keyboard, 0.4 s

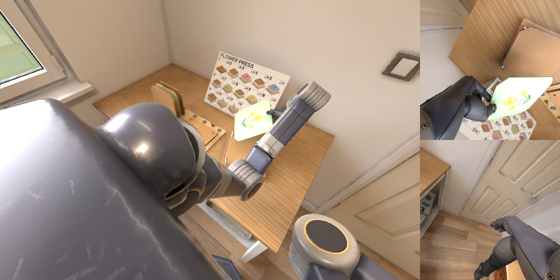R 464 453 -89, 0 100 0, 85 0 53, 96, tips 15 -12 123, 21 106 124, 4 106 125, -13 107 122, -28 104 102. L 247 485 544, -49 45 75, -65 -76 4, 0, tips 16 -39 124, 17 -52 126, 6 -45 62, -10 -43 56, -22 -42 51. Base. Head 58 50. Camera 1507, 0 77 64, 100 0 0

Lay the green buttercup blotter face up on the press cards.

L> a2 f13 s58 k2 e6 j6
